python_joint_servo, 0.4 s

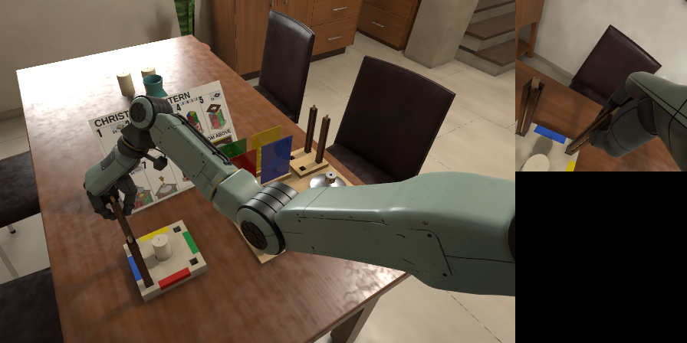R joints -69 44 61 36 -90 -61, 202 676 188, -4 -1 -100, -72 69 2, 3, tips 20 40 148, 22 71 150, 8 54 76, -13 52 67. Torso joints 670. Base. Camera -152 191 809, 68 26 -69, 37 -93 1
arm.servo_j([-1.203, 0.770, 1.072, 0.623, -1.572, -1.070])
arm.gripper.move(0.003)
arm.move_thumb(0.020, 0.040, 0.148)
arm.move_index(0.022, 0.071, 0.150)
arm.move_middle(0.008, 0.054, 0.076)
arm.move_ring(-0.013, 0.052, 0.067)
torso.move(0.670)
base.move(0.000, 0.000, 0.000)

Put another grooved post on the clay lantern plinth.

arm.servo_j([-1.204, 0.761, 1.076, 0.618, -1.558, -1.059])
arm.gripper.move(0.000)
arm.move_thumb(0.022, 0.063, 0.140)
arm.move_index(0.025, 0.050, 0.141)
arm.move_middle(0.008, 0.053, 0.076)
